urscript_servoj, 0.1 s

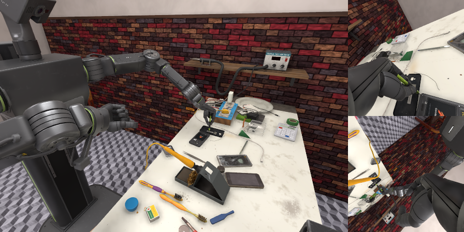R joints 81 49 -74 112 129 -42 -139, 485 -5 317, 60 76 -24, -79 54 -29, 16, tips 14 20 91, 14 59 92, 5 37 62, -8 34 56, -18 33 50. L joints 98 71 -122 89 51 -41 83, 567 478 81, 13 -9 -99, -80 -60 -5, 0, tips 17 -29 104, 14 -46 106, 5 -38 53, -8 -34 48, -17 -32 45. Torso joints 660. Camera 762 -318 558, -40 78 -48, 89 46 0
servoj([1.4215, 0.8622, -1.2899, 1.9499, 2.2586, -0.7407, -2.4294]) # right
rq_move(206) # right
set_thumb([0.014, 0.020, 0.091]) # right
set_index([0.014, 0.059, 0.092]) # right
set_middle([0.005, 0.037, 0.062]) # right
set_ring([-0.008, 0.034, 0.056]) # right
set_little([-0.018, 0.033, 0.050]) # right
servoj([1.7062, 1.2388, -2.1349, 1.5506, 0.8850, -0.7128, 1.4531]) # left
rq_move(255) # left
set_thumb([0.017, -0.029, 0.104]) # left
set_index([0.014, -0.046, 0.106]) # left
set_middle([0.005, -0.038, 0.053]) # left
set_ring([-0.008, -0.034, 0.048]) # left
set_little([-0.017, -0.032, 0.045]) # left
set_torso([0.660])

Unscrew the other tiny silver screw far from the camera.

servoj([1.4224, 0.8613, -1.2908, 1.9488, 2.2586, -0.7408, -2.4289]) # right
set_thumb([0.014, 0.019, 0.091]) # right
set_index([0.015, 0.059, 0.092]) # right
set_middle([0.005, 0.036, 0.062]) # right
set_ring([-0.008, 0.034, 0.055]) # right
servoj([1.7100, 1.2642, -2.1546, 1.4037, 1.5297, -0.4166, 0.4805]) # left
set_thumb([0.016, -0.049, 0.096]) # left
set_index([0.018, -0.025, 0.096]) # left
